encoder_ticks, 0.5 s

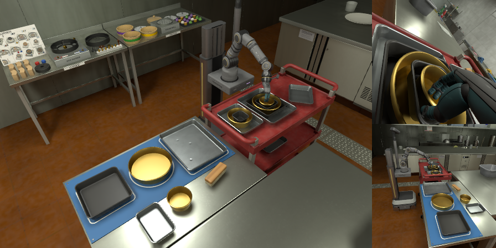R joints 9 18 1 98 -40 38 64, 552 -129 911, 3 -3 -100, 70 -72 5, 24, tips 13 21 104, 18 57 105, 3 57 105. Torso joints 435. Base. Camera 1447 -1390 1990, -63 42 -66, 59 81 -5
2146,2248,2058,3159,1598,2485,2773,24,13,21,104,18,57,105,3,57,105,435,0,0,2048

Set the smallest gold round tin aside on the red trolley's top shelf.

2145,2255,2055,3161,1593,2477,2779,10,13,32,104,18,46,102,3,47,101,435,0,0,2048
